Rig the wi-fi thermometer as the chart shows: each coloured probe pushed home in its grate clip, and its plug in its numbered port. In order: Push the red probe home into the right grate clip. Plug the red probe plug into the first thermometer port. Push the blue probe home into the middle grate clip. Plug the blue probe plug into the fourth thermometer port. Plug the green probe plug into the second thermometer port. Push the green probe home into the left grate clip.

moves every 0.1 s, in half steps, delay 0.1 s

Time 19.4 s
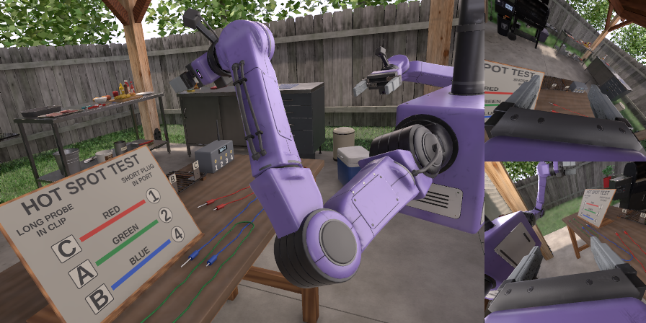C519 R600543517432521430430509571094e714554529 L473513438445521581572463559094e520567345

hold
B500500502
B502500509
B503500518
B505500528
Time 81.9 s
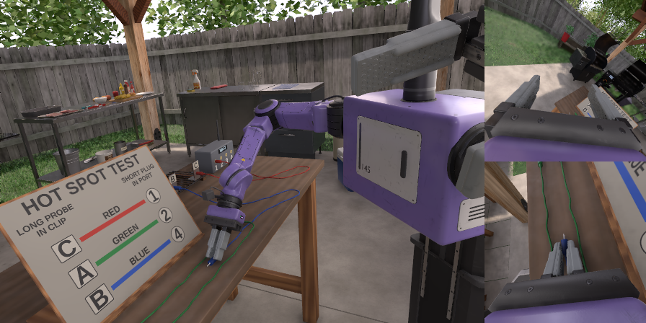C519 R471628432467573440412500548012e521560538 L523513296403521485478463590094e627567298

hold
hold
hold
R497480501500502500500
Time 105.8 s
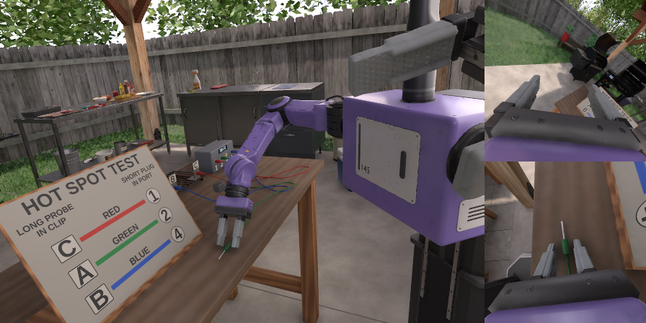C519 R480628445476577441407500537034e533559547 L523513296403521485478463590094e627567298

hold
R500502500500500500466
hold
R497504501
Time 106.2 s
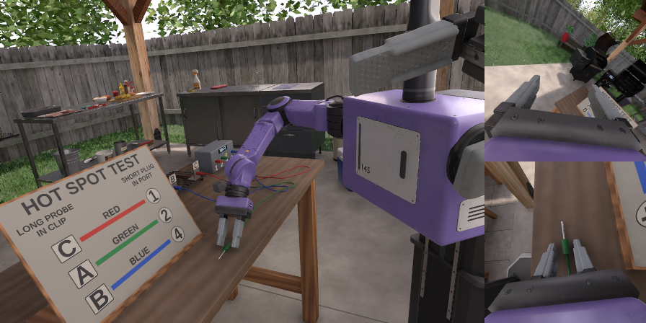C519 R480628445476577441407500537020e533559547 L523513296403521485478463590094e627567298

hold
hold
hold
R497478501498506499500
R496452504496512498500
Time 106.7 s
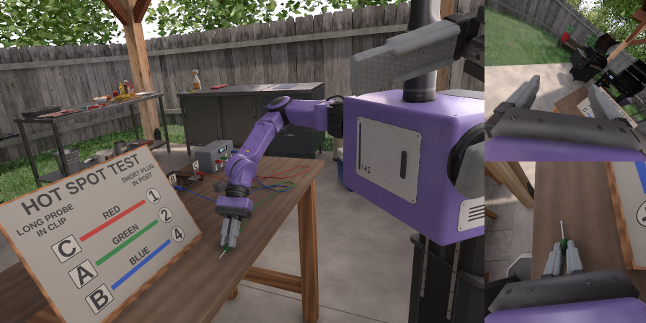C519 R480628445476577441407500537012e533559547 L523513296403521485478463590094e627567298

R494424526491522496500
R495414555486530493500
R493422590481536493500e613496547
R490436618479540492500e632496545
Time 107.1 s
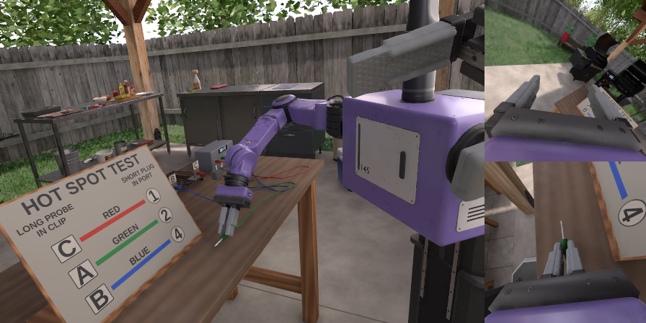C519 R479620447473576441411503545012e539558550 L522513296403521485478463590094e627567298

R488454632479542492500e637496535
R485466638479544492500
R477476627479544492500
R469482612478544491500
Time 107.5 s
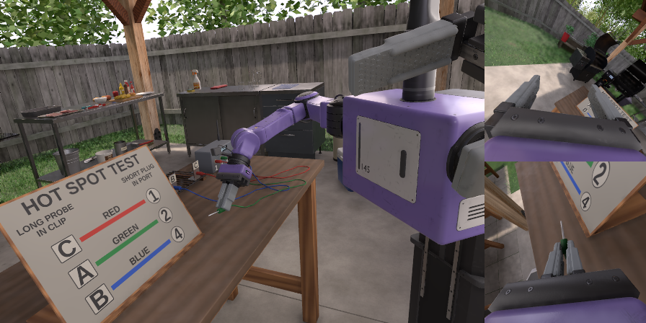C519 R477609469461570440425514565012e561557556 L523513296403521485478463590094e627567298

R462490590479544489500
R456498574479546489500
R449504557479546492500
R446508547479546492500
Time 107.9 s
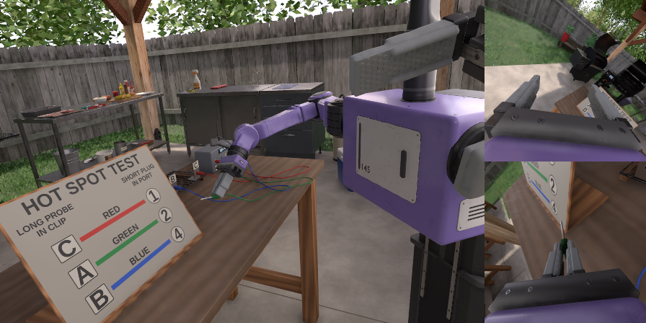C519 R471607485450565443445527579012e571559557 L523513296403521485478463590094e627567298

R443510534479546492500
R441512524479546492500
R438516516479546492500
R437518511478546491500
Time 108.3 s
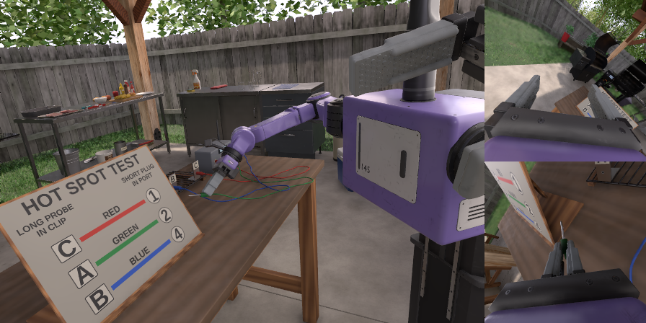C519 R462608492439562450468539587012e569559557 L523513296403521485478463590094e627567298

R435518506478546491500
R434520503478544491500
R432520502479544492500
R431520504479546492500
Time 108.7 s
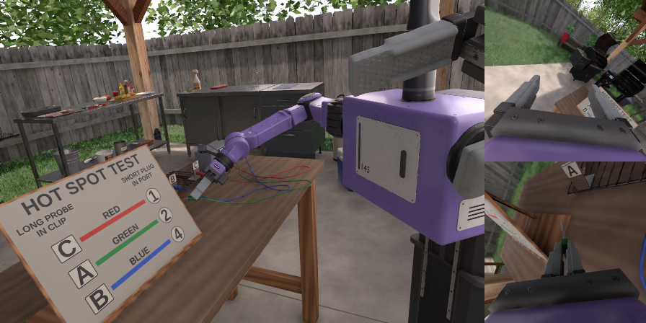C519 R453611493432560458491550586012e560559556 L523513296403521485478463590094e627567298

R429520503479546492500
R428520502479546492500
R425520503481544493500
R424516505483540494500
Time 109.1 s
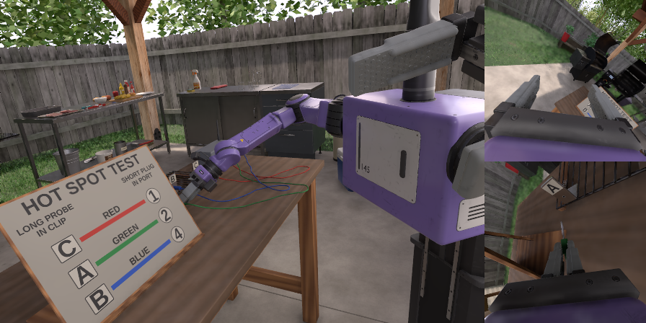C519 R441615494426559469515560579012e549559554 L523513296403521485478463590094e627567298

R430510506487530496500
R444504505490520497500
R462502504495512497500
R481500502498506499500
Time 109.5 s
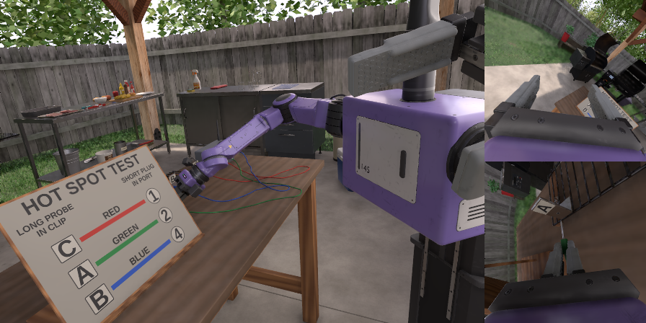C519 R429617494422560479533566568012e537557549 L523513296403521485478463590094e627567298

hold
hold
hold
R496498500
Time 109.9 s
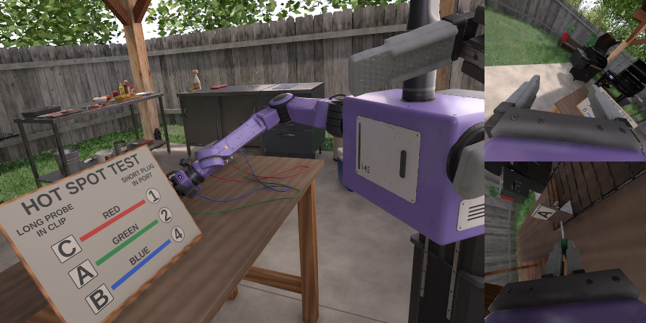C519 R426618495422560481535567566012e535556548 L523513296403521485478463590094e627567298

R494496499499498502500
R493496501
hold
hold
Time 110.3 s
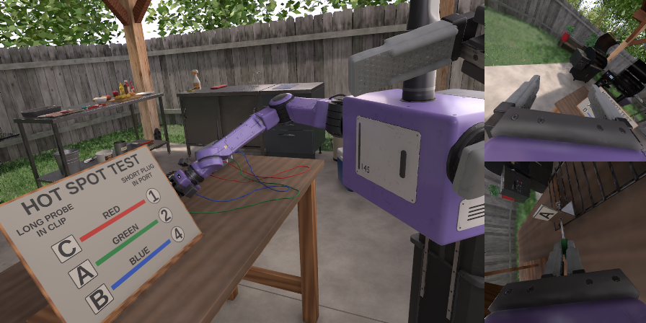C519 R425617495422559481535567566012e535556548 L523513296403521485478463590094e627567298

hold
R500500500
R498500499
R496500498
R491500500
R489500504
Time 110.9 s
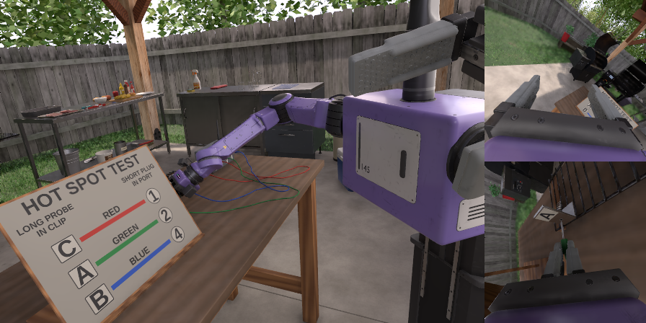C519 R424617495422559480534567566012e534556548 L523513296403521485478463590094e627567298

R488500505502500501500
R488500505
R489498504
R492500503500500500500
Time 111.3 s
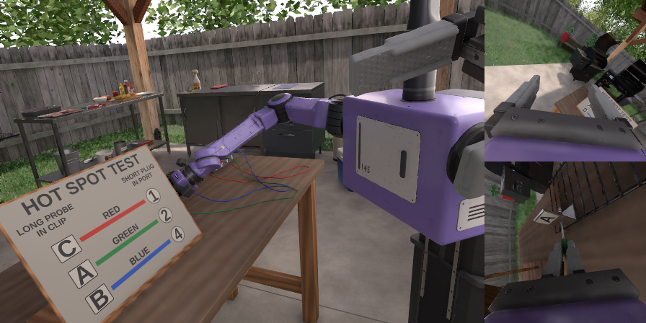C519 R423617495422559481534567566012e533556547 L523513296403521485478463590094e627567298

hold
hold
hold
R489500504
R479500510
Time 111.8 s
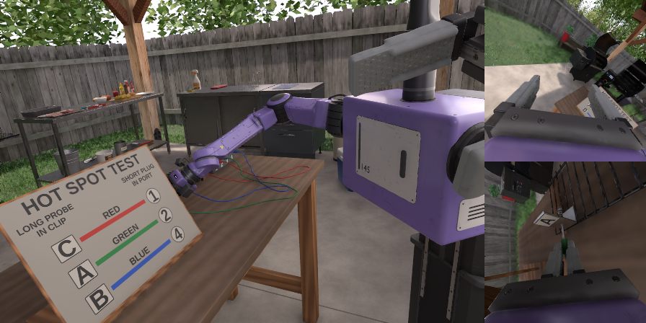C519 R422617496422559481535567566012e533556547 L523513296403521485478463590094e627567298

R468500515
R467498517
R463498520
R465500516
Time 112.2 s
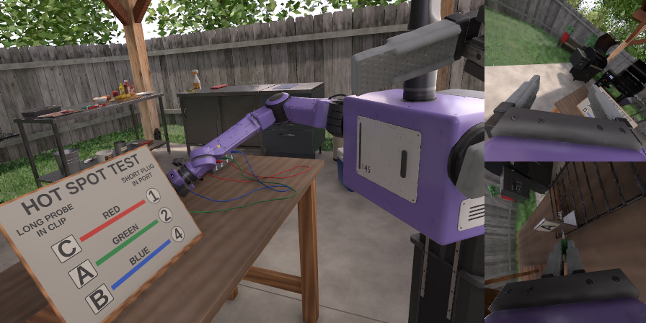C519 R419617497422560481535567566012e531555545 L523513296403521485478463590094e627567298

R462498519
R465500516e487504491
R474498512
hold
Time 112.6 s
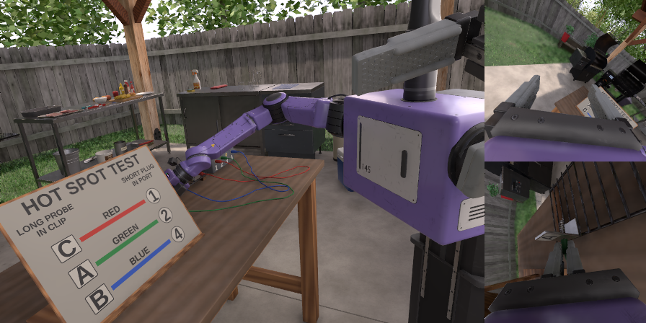C519 R415617499422560480534567566012e528555544 L523513296403521485478463590094e627567298

hold
hold
hold
R492498503501500503500
R501500498500500500522
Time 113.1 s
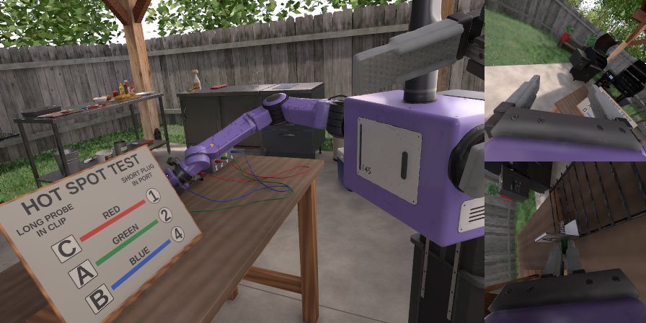C519 R415617499423560480535566566012e528555544 L524513296403521485478463590094e627567298

hold
R502500496500500500500
hold
R506496501
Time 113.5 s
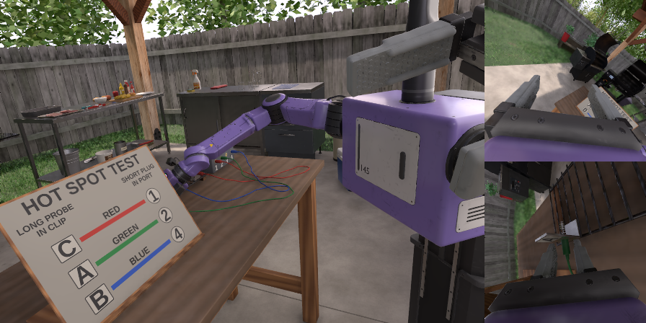C519 R414617499423561480535566566034e528555544 L522513296404521485478463590094e627567298

R518484509502500501500
R533468519504500500500
R558448531514498498500
R576438540527496495536
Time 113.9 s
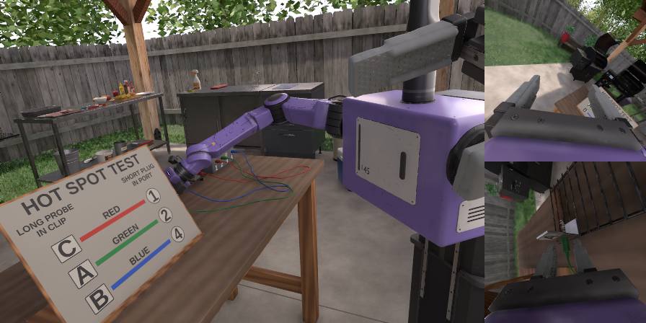C519 R417615500423561481535566567034e531555546 L523513296403521485478463590094e627567298

R586436543538496492500
R586442543545496491500e571512528
R582450541549496491500e560512523
R576454540552494490500e552510517
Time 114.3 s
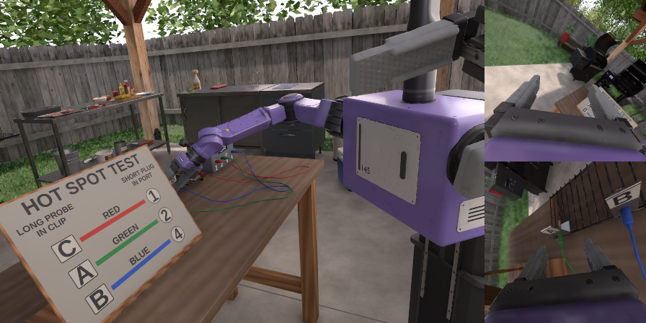C519 R430605507425565490535552578070e544558552 L523513296403521485478463590094e627567298

R574454539552494490500e545510513
R573452538552496490500
R564448537549496491500
R555448534545496491500
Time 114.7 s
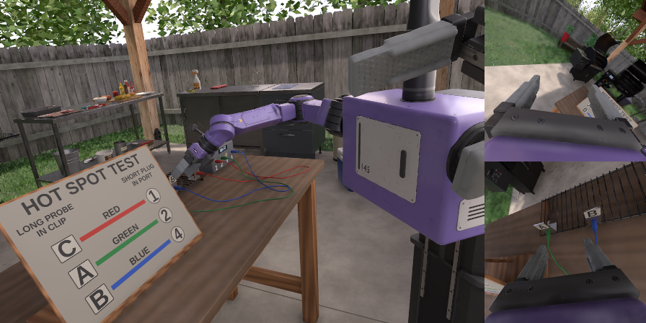C519 R441598513428569505534529589070e553559555 L523513296403521485478463590094e627567298

R540454527536496491500
R528464521528498494500
R514478512
hold
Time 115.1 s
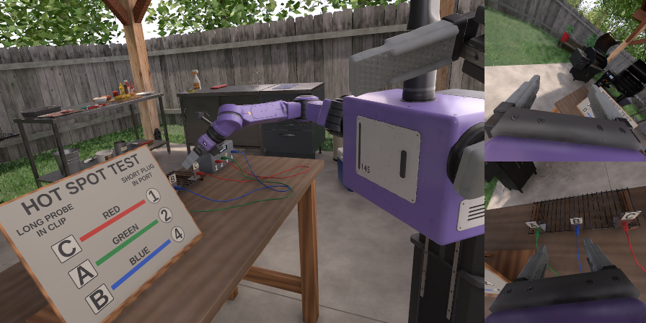C519 R450589518430569521532504595070e556560555 L523513296403521485478463590094e627567298

hold
hold
hold
hold
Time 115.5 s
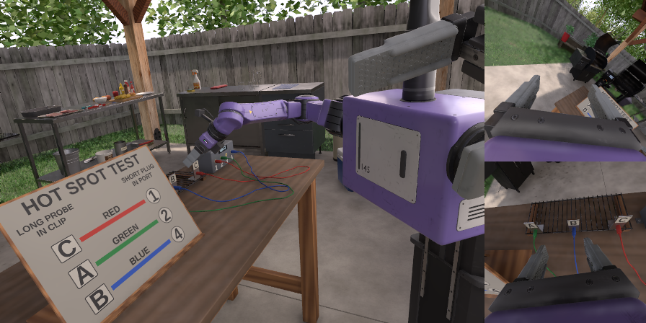C519 R451588519431568524532500595070e556560555 L523513296403521485478463590094e627567298

hold
hold
hold
hold
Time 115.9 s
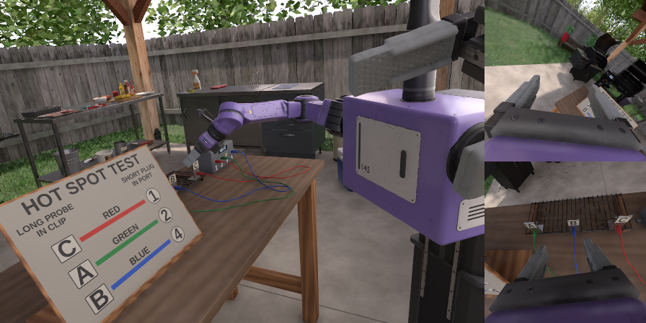C519 R451588519431568524533500595070e556560555 L523513296403521485478463590094e627567298

hold
hold
hold
hold
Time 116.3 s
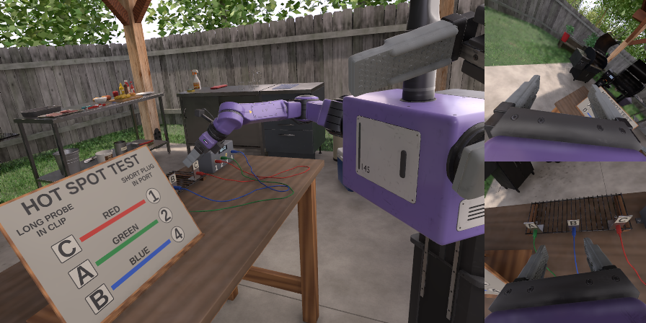C519 R451588519431568524533500595070e556560555 L523513296403521485478463590094e627567298

done
